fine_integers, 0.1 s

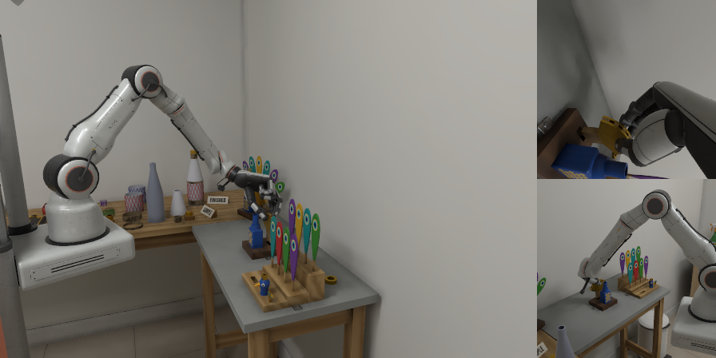R 671 -164 134, -19 -69 -70, 93 -34 9, 7, tips 21 50 176, 33 78 178, 8 79 178, -14 61 79, -31 59 72. Base. Camera -216 -1137 578, 66 72 -23, 74 -67 0
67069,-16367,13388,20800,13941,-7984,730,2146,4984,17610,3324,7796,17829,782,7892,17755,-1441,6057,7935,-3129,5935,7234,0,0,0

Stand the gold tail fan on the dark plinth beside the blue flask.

67049,-16389,13078,20795,13973,-7904,0,2600,8778,15929,2863,5561,16825,720,6014,16763,-1477,6066,7906,-3043,5884,7266,5,1,0
